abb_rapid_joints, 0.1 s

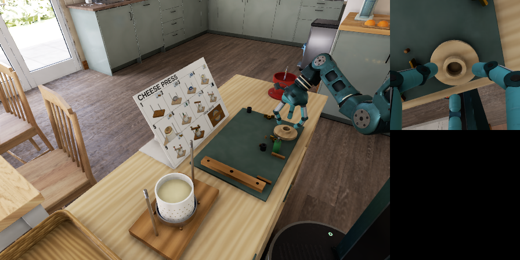R joints 78 10 96 41 -100 104, 227 -339 79, 0 0 -100, -99 -13 0, 56, tips 0 -36 152, 31 18 153, -31 18 153. Torso joints 743. Base. Camera 542 436 626, 7 -79 -61, -100 -7 -3
MoveAbsJ [77.6,10.3,96.3,40.7,-99.7,104.4], vmax, fine, tool0;
g_MoveTo 55.7;
Set_thumb [0.0,-36.3,152.5];
Set_index [31.2,18.0,152.6];
Set_middle [-31.3,18.1,152.6];
Set_torso [743.4];
Set_base [0.0,0.0,0.0];

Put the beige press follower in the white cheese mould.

MoveAbsJ [77.5,9.7,92.5,40.3,-96.3,101.5], vmax, fine, tool0;
g_MoveTo 56.0;
Set_thumb [0.0,-36.7,152.1];
Set_index [31.9,17.7,152.0];
Set_middle [-31.4,18.0,151.9];
Set_base [-0.2,0.0,0.0];
